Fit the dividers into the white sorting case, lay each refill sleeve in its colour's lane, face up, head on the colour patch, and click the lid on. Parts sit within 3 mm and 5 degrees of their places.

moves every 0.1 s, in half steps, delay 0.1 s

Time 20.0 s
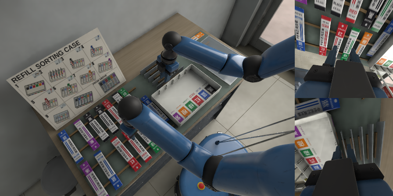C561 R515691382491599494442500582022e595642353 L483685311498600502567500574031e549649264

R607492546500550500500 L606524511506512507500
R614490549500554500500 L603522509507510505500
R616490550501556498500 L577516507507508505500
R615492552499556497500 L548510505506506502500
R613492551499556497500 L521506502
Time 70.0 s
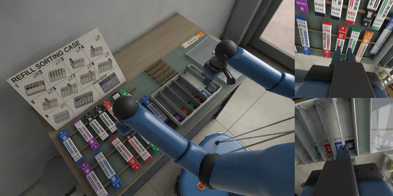C561 R562690372494600507576500565002e636650335 L477684310500600500574500567022e541648268

R500512500
R502512501502500501500
R502510501
R500510500
R500510500
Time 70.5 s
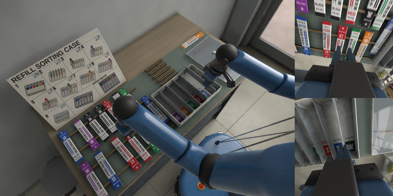C561 R562693372493599508576500565002e638650334 L477684310500600500574500567022e541648268

R500510500
R503510499
R502510501
R500510500
R500510500
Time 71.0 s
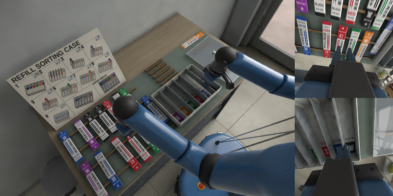C561 R562696372493599508576500565002e638650334 L477684310500600500574500567022e541648268

R500510500
R500510500
R500510500
hold
R500500500
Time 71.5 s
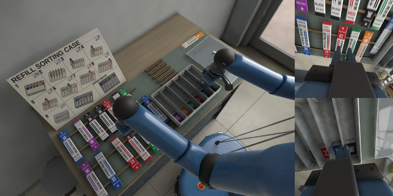C561 R562698372493599508576500565002e638650334 L477683310500600500574500567022e541648268

hold
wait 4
R500500500500500500516
hold
hold
hold
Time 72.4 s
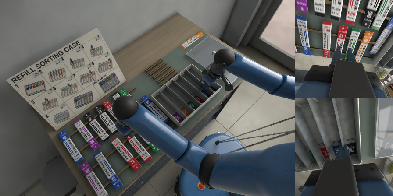C561 R562698372493599508576500565002e638650334 L477684310500600500574500567022e541648268

hold
hold
hold
R502488501
R502470501500500500526
R498466510500494500500
